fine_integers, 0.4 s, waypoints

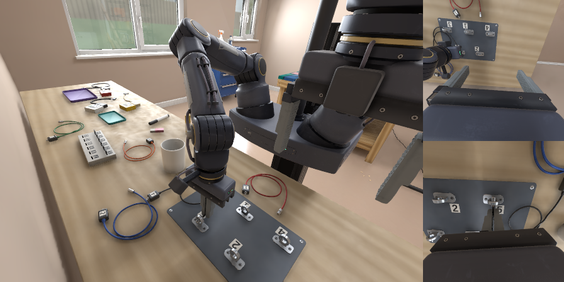R 522 56 32, 0 0 -100, 13 -99 0, 2. L 514 249 292, 0 0 -100, 0 100 0, 110. Base. Camera 751 281 426, -61 -60 -51, -72 69 5
52210,5605,3248,31299,2084,-28,247,51375,24877,29216,-2,-31398,12,11000,0,0,0

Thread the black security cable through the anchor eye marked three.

53533,5788,2822,31356,70,-15,27,51376,24895,29208,-1,-31407,4,11000,11,12,-2
